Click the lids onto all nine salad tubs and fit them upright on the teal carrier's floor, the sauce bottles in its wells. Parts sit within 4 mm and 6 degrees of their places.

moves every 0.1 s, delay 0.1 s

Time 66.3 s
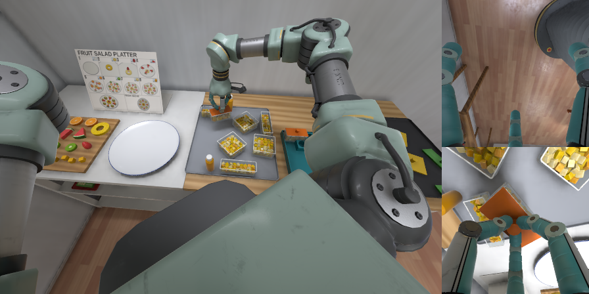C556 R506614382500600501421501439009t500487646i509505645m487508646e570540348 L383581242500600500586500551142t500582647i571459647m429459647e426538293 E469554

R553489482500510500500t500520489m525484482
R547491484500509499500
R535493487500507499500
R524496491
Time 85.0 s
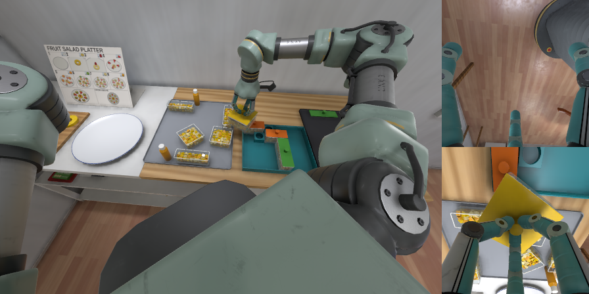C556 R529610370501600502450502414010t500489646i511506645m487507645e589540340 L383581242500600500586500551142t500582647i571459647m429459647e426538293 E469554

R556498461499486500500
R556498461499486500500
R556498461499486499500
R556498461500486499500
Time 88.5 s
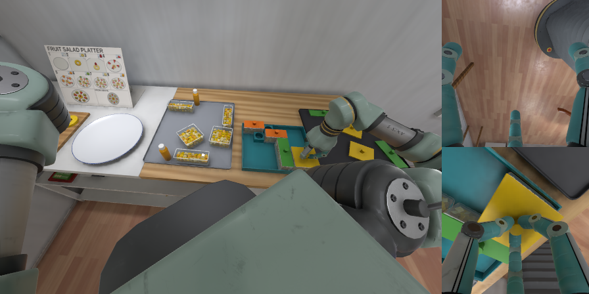C556 R589632329501600501500501400010t500489646i511506645m487507645e632575273 L382581242500600500586500551142t500582647i571459647m429459647e425539294 E469554

hold
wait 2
Rt500515492i481489488m518490489
R500497499t500505498i493496497m507496497
Rt500499500i501500500m499500500
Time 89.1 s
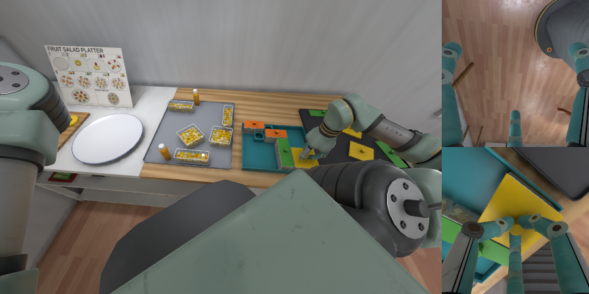C556 R589632329500600501500501400010t500489646i511507646m487507645e632575273 L383581242500600500586500551142t500582647i571459647m429459647e426539294 E469554

Rt500498500i502501500m498501500
Rt500497499i503501499m498501499
R499496499t500496499i503502499m497502499
R500486499t500487500i510506500m490506500
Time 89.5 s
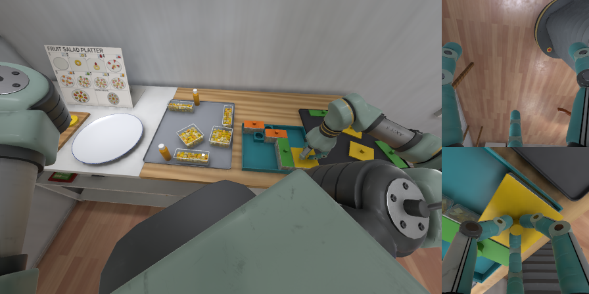C556 R589632329501600501500501400016t500487646i513508646m484509646e632575273 L383581242500600500586500551142t500582647i571459647m429459647e425539294 E469554

R502476499t500488501i509505501m489507501
R512473500m494504501
R525478502m500500501
R543487506e503493484
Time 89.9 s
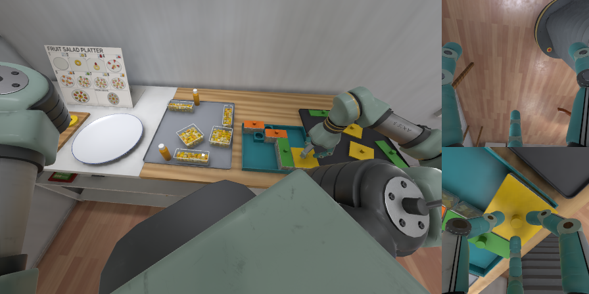C556 R590626329501600502501502400038t500474646i522513646m475515646e633573273 L383581242500600500586500551142t500582647i571459647m429459647e425539294 E469554

R557495509e503495481
R565501510e502496483
R568503510500500500500e502492489
R568504510e502491494
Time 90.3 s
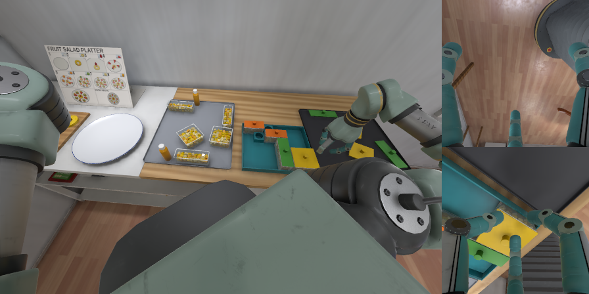C556 R608623332500600501500501400038t500473646i523513646m477514647e634570266 L383581242500600500586500551142t500582647i571459647m429459647e425539294 E469554

R568506510e501493501
R567507510500500499500e500496507
R567508510e500495514
R567509510499500499500e499496520
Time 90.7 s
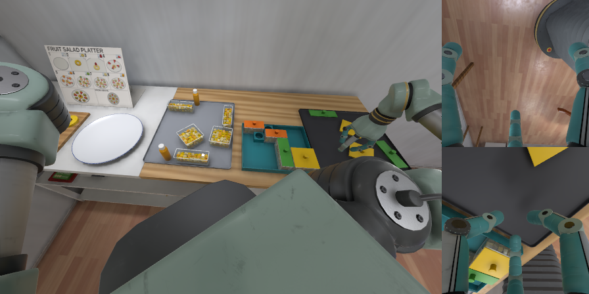C556 R635627337499600501500501400038t500473646i523513646m477513647e634568266 L382581242500600500586500551142t500582647i571459647m429459647e425539294 E469554

R566511510
R560513509
R551515508
R535517505
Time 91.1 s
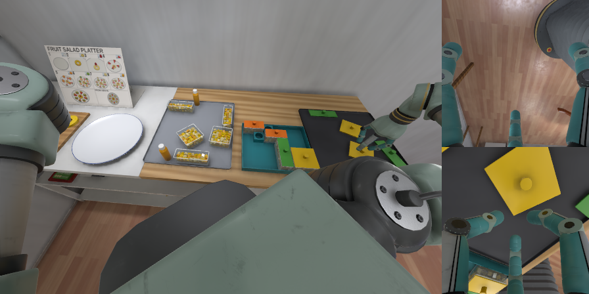C556 R657631340499600499500499400038t500473646i523513646m477513647e633566275 L382581242500600500586500551142t500582647i571459647m429459647e425539294 E469554

R520516503
R508510501
R503504500
hold
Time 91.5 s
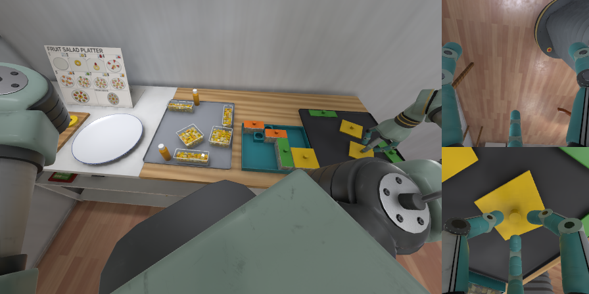C556 R665636341500600500500500400038t500473646i523513646m477513647e632567279 L382581242500600500586500551142t500582647i571459647m429459647e425539293 E469554

hold
hold
R499505499t500505500i496498500m505497500e498507502
R498512498
R498516498t500505500i496498500m505497500
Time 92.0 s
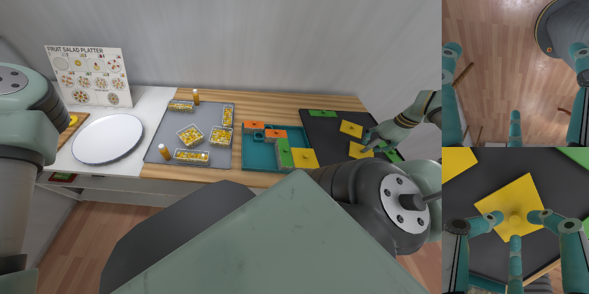C556 R665638341500600500500500400033t500476646i521512646m479512647e632569280 L382581242500600500586500551142t500582647i571459647m429459647e425539294 E469554

R499513498t500505500i496498500m505497500
R499508499t500505500i496498500m505497500
Rt500505500i496498500m505497500
Rt500505500i496498500m505497499
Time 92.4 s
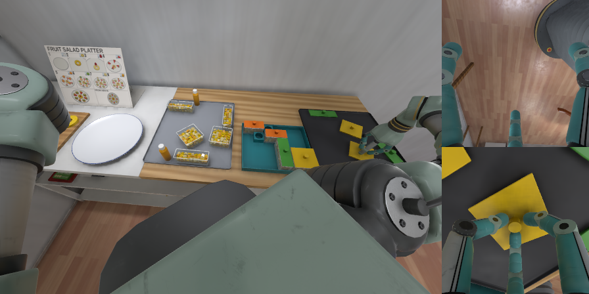C556 R664643341500600500500500400021t500482646i517510646m485509647e631571280 L382581242500600500586500551142t500582647i571459647m429459647e425539294 E469554

Rt500505500i496498500m505497500
R500498498t500499500i496497500m501500500
Rt500501500i500499500m501499500
Rt500509496i490494495m511493494
Rt500518491i481489488m521488487
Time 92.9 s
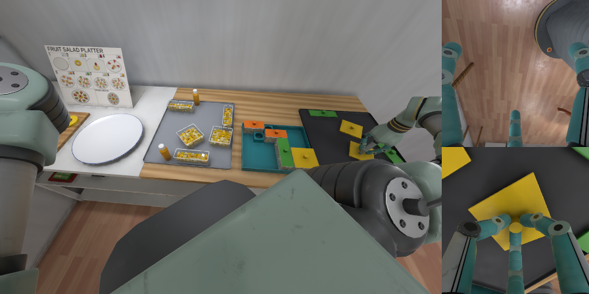C556 R665642341500600500500500400015t500485647i514508647m487507647e631571280 L382581242500600500586500551142t500582647i571459647m429459647e425539294 E469554

Rt500522487i475486481m526485480
R499496499
R498486499
R494476499i476487483
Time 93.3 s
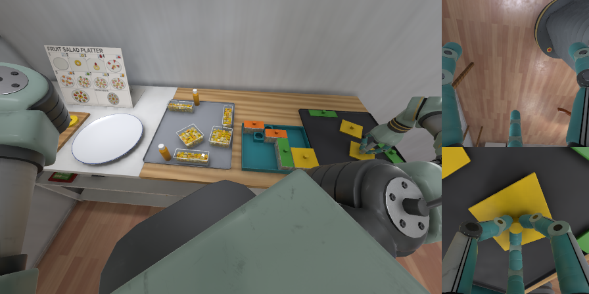C556 R664642341500600500500500400010t500487646i512507646m490506646e632570280 L382581242500600500586500551142t500582647i571459647m429459647e425539294 E469554

R482471500501501500500
R467474501500502500500e503494487
R451478503500503500500e502500487
R440481505500503500500
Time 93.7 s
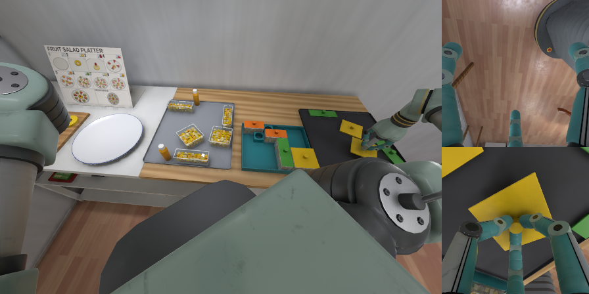C556 R659635342500600500499500400010t500487646i512507646m490506646e633568276 L382581242500600500586500551142t500582647i571459647m429459647e425539294 E469554

R435483506500503501500
R433483506500503501500
R433483506500503501500e499500507
R433484505500504501500e498502511
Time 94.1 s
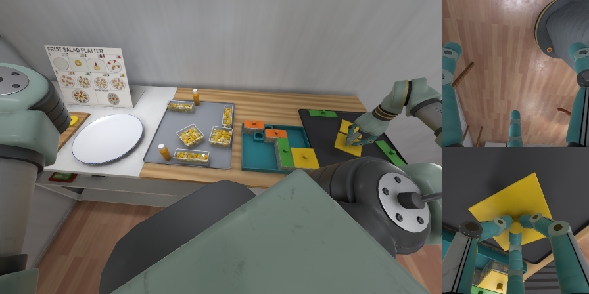C556 R638629344500600500496500400010t500487646i512507646m490506646e633568274 L382581242500600500586500551142t500582647i571459647m429459647e425539294 E469554

R433485505500504501500e496504518
R432486505500504501500
R431487505500503501500
R431488505500503501500m524485481
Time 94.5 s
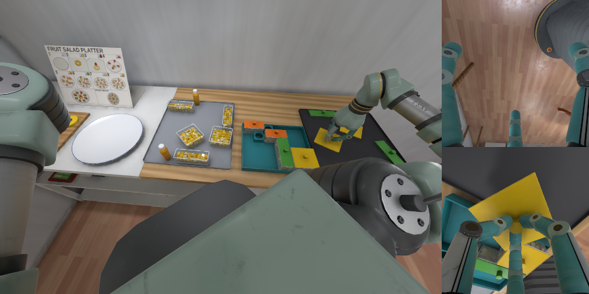C556 R611623347500600501490501400010t500487646i512507646m490506646e632568281 L382581242500600500586500551142t500582647i571459647m429459647e425539294 E469554

R431491505500503501500e490497537
R431493505500504501500e486496543
R431495505500504501500
R432496505500504501500
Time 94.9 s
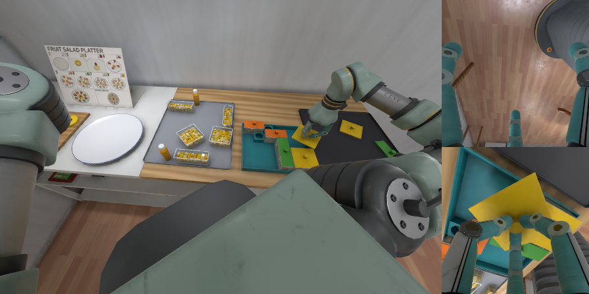C556 R587621350500600500486500401010t500487646i512507646m490506646e628566295 L382581242500600500586500551142t500582647i571459647m429459647e425539294 E469554

R432497505500504501500
R431498506
R430498505500503501500
R430499505500504501500e457466557
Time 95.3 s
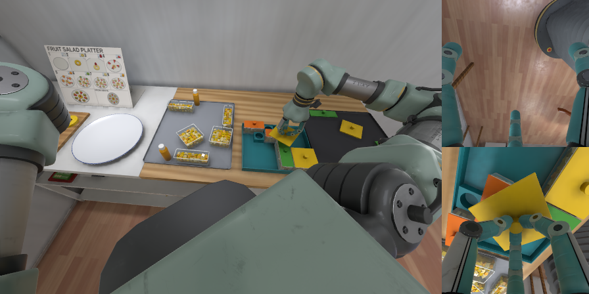C556 R563620353500600500482500402010t500487646i512507646m490506646e619555314 L383581242500600500586500551142t500582647i571459647m429459647e425539293 E469554

R430499505500504501500e452472554
R430500505500504501500
R429499505501504501500m523484482
R430501505500504501500
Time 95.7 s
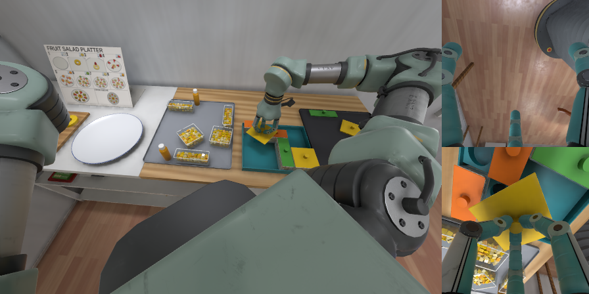C556 R539620355500600500478500403010t500487646i512507646m490506646e601546333 L383581242500600500586500551142t500582647i571459647m429459647e426538293 E469554

R430501505500503501500
R430501505500503501500
R430501505501503501500
R431501505501504501500
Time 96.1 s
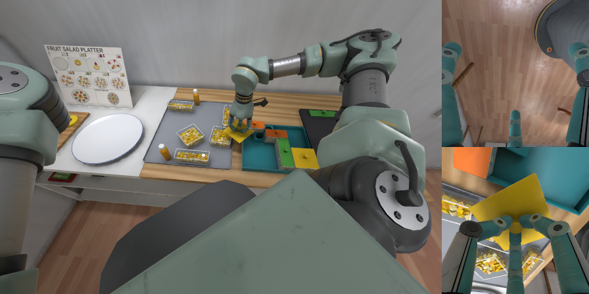C556 R515621358500600500474500404010t500487646i512507646m490506646e579544345 L383581242500600500586500551142t500582647i571459647m429459647e426539293 E469554

R431501505500504501500e433499519
R431501505500504501500
R430500505501503501500
R431500505501503501500
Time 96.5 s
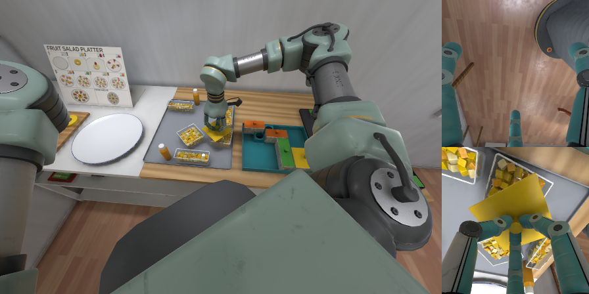C556 R491622361500600500469500405010t500487646i512507646m490506646e555543352 L383581242500600500586500551142t500582647i571459647m429459647e426538293 E469554

R437502504501503501500
R446504504500503501500
R462509502
R476511501
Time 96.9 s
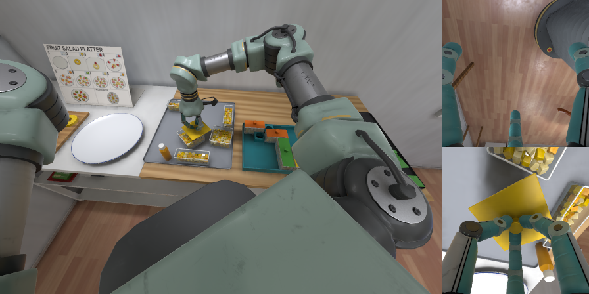C556 R472623363499600501466500406010t500487646i512507646m490506646e540545352 L383580242500600500586500551142t500582647i571459647m429459647e427538293 E469554

R490509500
hold
hold
hold
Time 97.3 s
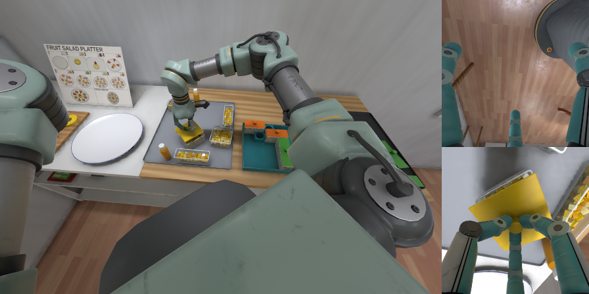C556 R465626363499600501465500406010t500487646i512507646m489506646e533548352 L383580242500600500586500551142t500582647i571459647m429459647e426538293 E469554

R500499498501501500500
hold
hold
R501498499500500500500
